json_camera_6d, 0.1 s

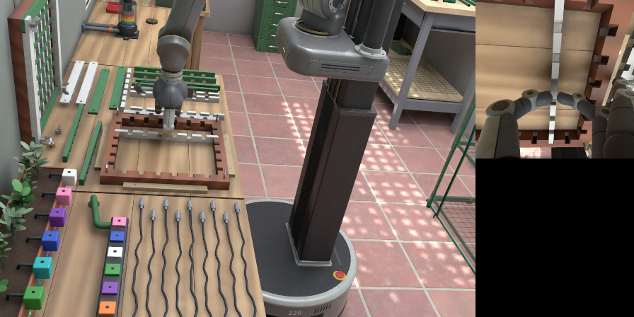R -211 -85 1535, -14 81 57, -10 -59 80, 7, tips 0 -16 158, 30 110 168, 0 14 160, -30 109 168. Base. Camera 1600, 13 -83 -54
{"arm": {"position": [-0.211, -0.085, 1.535], "rotation": [-0.985, -0.055, -0.163, -0.101, -0.586, 0.804], "gripper": 0.007, "thumb": [0.000, -0.016, 0.158], "index": [0.030, 0.110, 0.168], "middle": [0.000, 0.014, 0.160], "ring": [-0.030, 0.109, 0.168]}, "base": [0.000, 0.000, 0.000]}

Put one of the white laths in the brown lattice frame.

{"arm": {"position": [-0.210, -0.105, 1.542], "rotation": [-0.985, -0.055, -0.163, -0.101, -0.586, 0.804], "gripper": 0.015, "thumb": [0.000, -0.020, 0.158], "index": [0.030, 0.116, 0.163], "middle": [0.000, 0.018, 0.161], "ring": [-0.030, 0.116, 0.164]}, "base": [0.000, 0.000, 0.000]}
